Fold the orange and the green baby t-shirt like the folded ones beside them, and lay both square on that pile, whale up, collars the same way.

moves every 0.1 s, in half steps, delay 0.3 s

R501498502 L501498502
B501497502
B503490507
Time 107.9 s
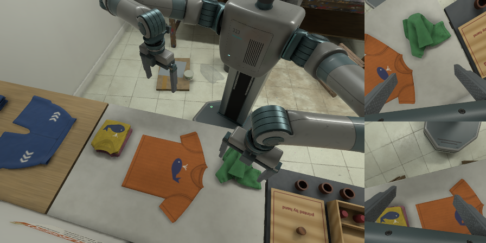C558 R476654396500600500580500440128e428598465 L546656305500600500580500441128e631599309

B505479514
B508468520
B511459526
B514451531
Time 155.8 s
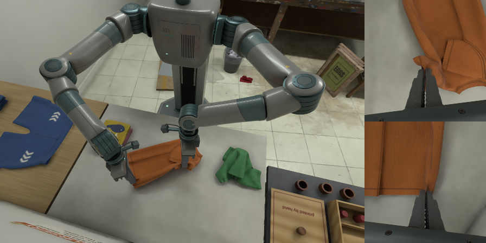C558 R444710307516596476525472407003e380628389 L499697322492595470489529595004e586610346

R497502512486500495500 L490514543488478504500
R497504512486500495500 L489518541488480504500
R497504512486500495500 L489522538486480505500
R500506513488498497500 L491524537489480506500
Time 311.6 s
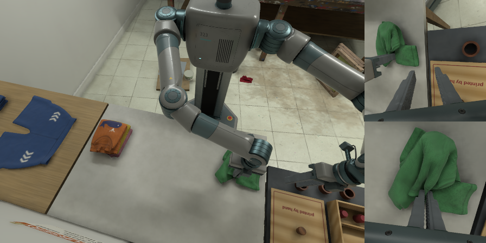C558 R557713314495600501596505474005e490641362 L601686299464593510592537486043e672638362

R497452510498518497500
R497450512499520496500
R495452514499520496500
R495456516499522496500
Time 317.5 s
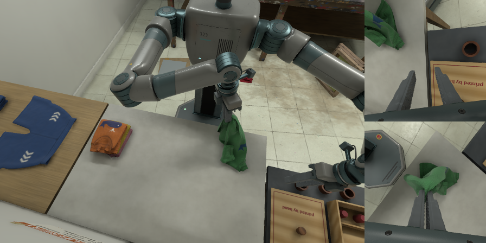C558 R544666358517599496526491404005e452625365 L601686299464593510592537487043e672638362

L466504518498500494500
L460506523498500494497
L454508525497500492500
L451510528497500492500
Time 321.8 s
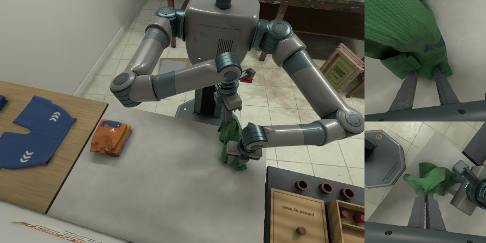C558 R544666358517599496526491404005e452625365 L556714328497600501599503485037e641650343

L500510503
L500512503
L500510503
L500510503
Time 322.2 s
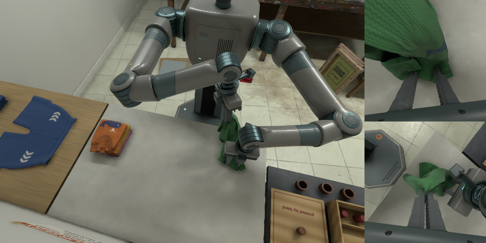C558 R544666358517599496526491404005e453625365 L555716328498600500599502485037e640651343

hold
hold
hold
hold
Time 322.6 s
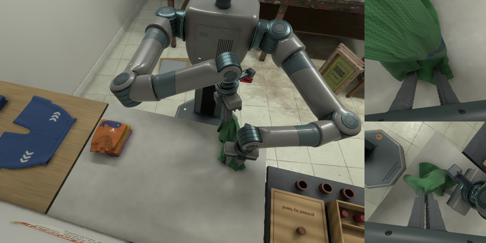C558 R544666358517599496526491404005e453625365 L556717328498600500599502485037e640652343

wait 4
R495500504498500497500 L498506504499500496500
R491502504498500494500 L498506504497500490500
R488502507498500491500 L498504504498500487500
R486502508498500491500 L500504503498500487497
R486502508498500491500
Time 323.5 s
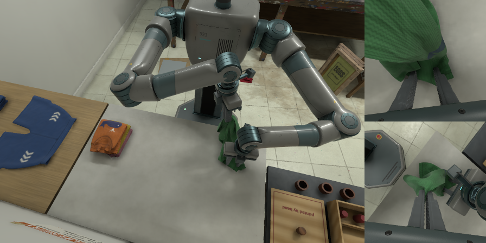C558 R544667358517598495526490404005e451626365 L556717328500600500599500485037e638652342

R489502508497500492500 L502502503499500496496
R488504507498500491500 L504502502
R488504507 L504502502499500498497
R491502504499500496500 L504502502
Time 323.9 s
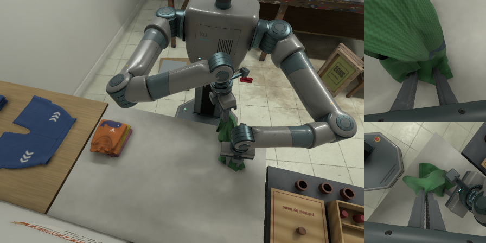C558 R542667359523597494526488404005e446629367 L556718328507600499599492485031e634651340

L504502502500500497496
L506502501500500497500
R500498503 L506502501499500496496
L507502502
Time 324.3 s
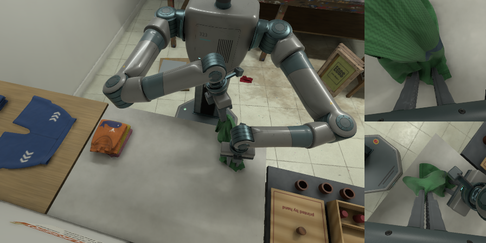C558 R540668359526596493525486404005e443631368 L556718328508600498599492485024e634651340

L504502502498500497497
L506502501
L504502502500500497496
L506502501500500497500
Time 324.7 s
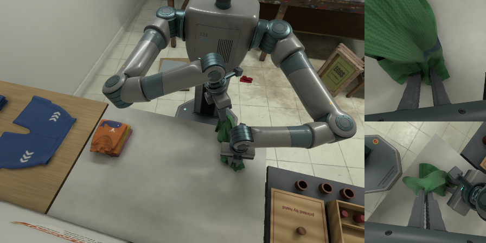C558 R540668359526596493525486404005e443631368 L557718328510599498598490485018e634651340

L504502502500500497496
L506502501
L506502501499500498495
L507502502498500497495
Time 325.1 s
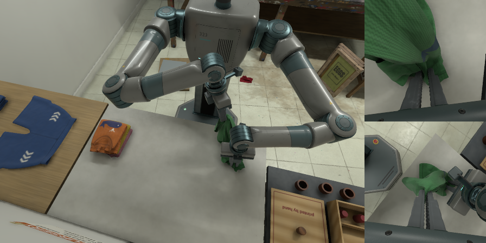C558 R540668359526596493525486404005e443631368 L558718328512599498598488485011e634651340

L507502502
hold
hold
L501502502502500499490
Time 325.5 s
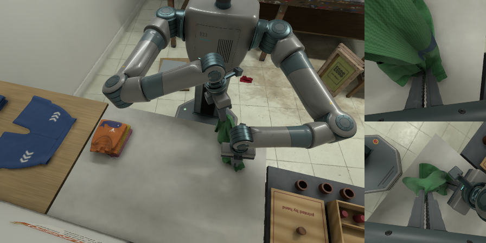C558 R540668359526596493525486404005e443631368 L558718328513599498598487485005e634650340

hold
L501502502
hold
hold
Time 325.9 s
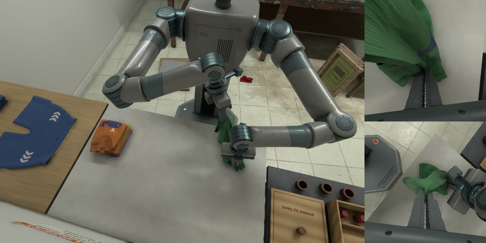C558 R540668359526596493525486404005e443631368 L559718328514599498598486485004e634650340

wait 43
R498498504499502498500 L501500502
R497496502 L501496502498498501500
R495494504500502500500 L503492500498494501500
R494494502501502502500 L503488500498492501500
R494492502501504502500 L503482500498490501500
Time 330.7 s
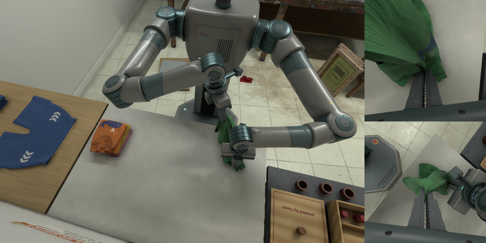C558 R540668359526596493524486404005e443631368 L559717328514599498598486486004e634650340

R491490502498506501500 L501478502500490503500
R488488501498506501500 L500472500498488504500
R484488499500506503500 L500470500498486504500
R482488499501508502500 L500464500498484504500
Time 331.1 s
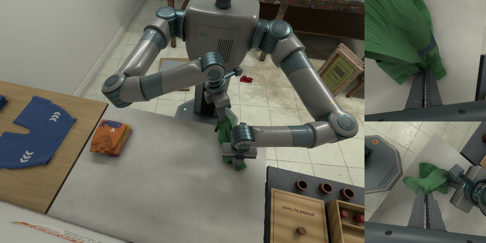C558 R539667359525596493523487404005e442630368 L559715327512599498599487491004e635649340

R478486497500508503500 L500460497499482506500
R474484495500510503500 L499456496499480506500
R471482492501510504500 L499454496499478506500
R470482490501510504500 L499450496499478506500
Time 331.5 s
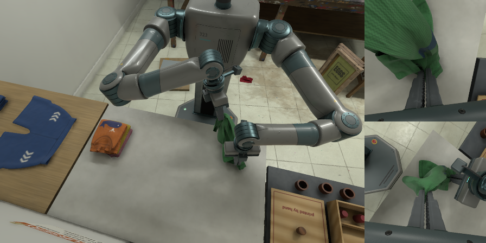C558 R536665359524597491519487403005e441628369 L560709327510600498600490500004e637647340

R468482491501510504500 L498450494499476506500
R466480491499510506500 L498448494499474506500
R463480488499510506500e474472512 L497446492496472505500e503470498
R458478484496510505500e466456518 L496444491496470505500e505456496
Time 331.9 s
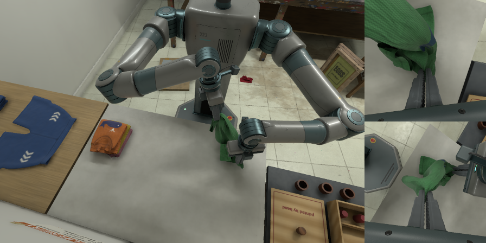C558 R531662357521597491513488402005e438625370 L560701326506600499599494514004e638643340

R453478481496510505500e466458521 L494442489496468505500e506444498
R447478477498510507500e467468520 L494440489496468505500e503448498
R444478472498510507500 L493438488495468506500
R441478469498510507500 L492438486495468506500
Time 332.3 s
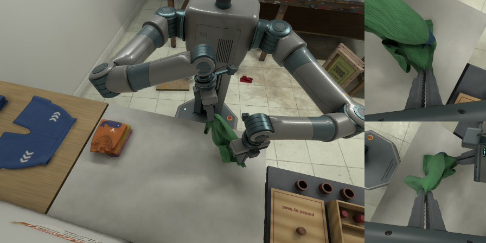C558 R524659354517598488508487401005e433619373 L559692324503600498595498531004e639636340

R443476468496508508500 L492438483495466504500
R442476466496510508500e473470521 L492438483495466504500
R441478465496510508500e469456526 L492438483495468504500e493456498
R442478464498510507500e471460525 L492440483495468506500e497446502
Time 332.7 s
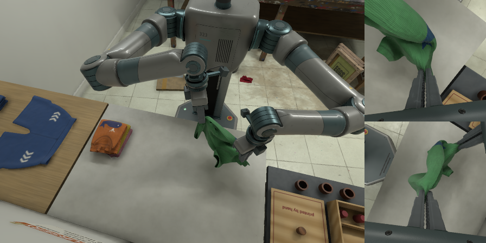C558 R516656349513598487503486401005e429616375 L558683321500600496588502547004e640631340

R445478464498510507500 L492440483495468506500e500446503
R451480465496510505500 L493442485495466506500
R452480464495508506500 L492446483495468506500
R457480463494508505500 L491448484494468505500
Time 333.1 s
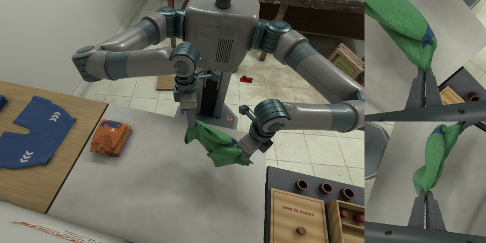C558 R505652342507599485498485401005e423608380 L557671317499600493575506566004e639621340

R461482465494506505500 L491450484492468506500
R461482465495506504500 L492448483492468506500
R459484463495506504500 L492450483492468506500
R461482462495508504500 L492450483492470506500
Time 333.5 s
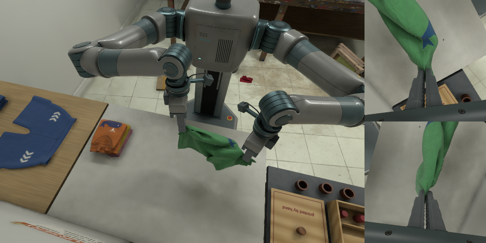C558 R497649335503598482494482402005e421606382 L555662314497599489560511579004e638615340

R461484462494508505500 L491454484490470507500
R465484464492506503500 L491456484490470507500
R468486464492506503500 L491458484492470506500e490464503
R472486466 L492462486494472505500e489454506
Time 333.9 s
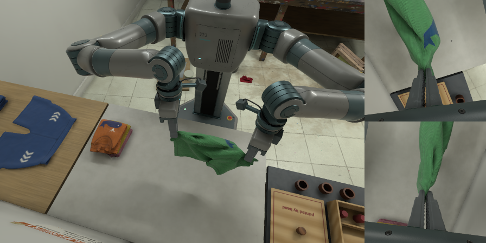C558 R490646328500598479490479403005e420605383 L554654311496599483544517588004e637611340

R474488469495504504500 L492466489494476505500e489458506
R478490474497504502500 L493470490494480505500
R483492478497504502500 L494474492494482505500
R485492481497504502500 L496478491495484504500
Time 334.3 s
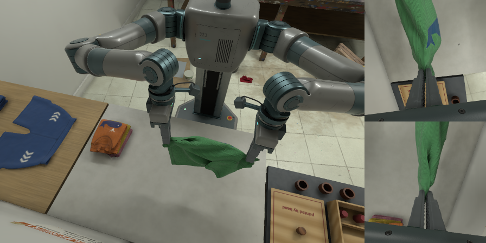C558 R485644321498597476488476404005e420604384 L553647308496598478528522594004e635604341

R488494484 L495482494497486502500
R492494489 L496486495498490501500
R494496492497502500500 L499490498497494500500
L500494500497496500500
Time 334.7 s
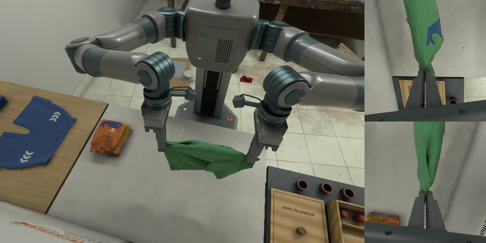C558 R482643317496597475486475404005e420604383 L552643306496597475517525595004e634601341

L500496503
hold
hold
hold
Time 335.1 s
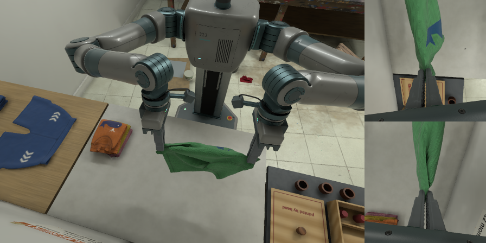C558 R481643316496596474486474405005e420604383 L552642305496596474514526595004e633601341

hold
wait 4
R498498494498498501500 L503498498498498501500
R498498484496496501500 L506498495496496501500
R499498473494492502500 L513498490494492502500
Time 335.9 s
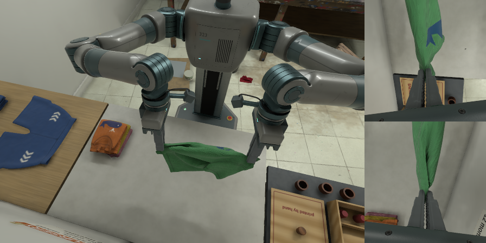C558 R481643316496596474486474405005e420604383 L551642305496596474514526595004e633601341

R499498466493492500500 L514498489493490500500
R499498463491490502500 L518498487491490502500
R498498461490490500500 L515498486491490502500
R499498466490490500500 L513498488491490502500
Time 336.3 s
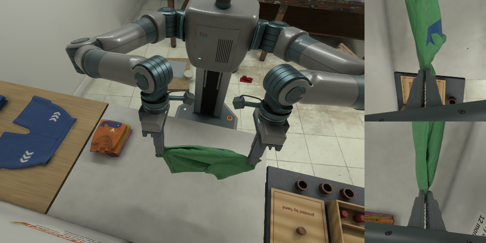C558 R481643312496596471490471405005e421604383 L553642304497596471511529595004e635601342

R499498473 L510498493493492500500
R499498483496496501500 L506498495
hold
L501498502
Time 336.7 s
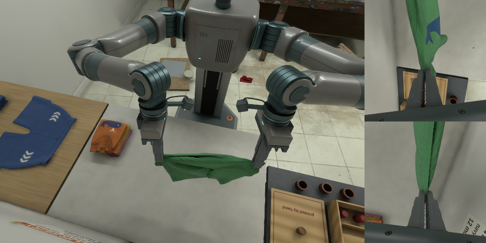C558 R481643305498594467495467406005e422605382 L556642301498594466505534594004e637601342

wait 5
R500498500497500500500 L500498500499498498500
R502498493497498500500 L503498498
R503498485497496500500 L504498492497496500500
R505498476496494501500 L506498488496494501500
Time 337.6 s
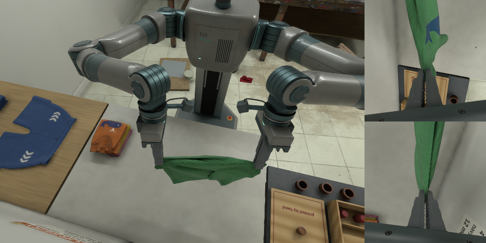C558 R481643304498594466496466406005e422605381 L556643301498594465504535594004e637601342

R507498467493494500500 L508498484493492500500
R509500458492492499500 L511498482493492500500
R511500449490490500500 L513498478492490499500
R514500442490488500500 L514498472490488500500
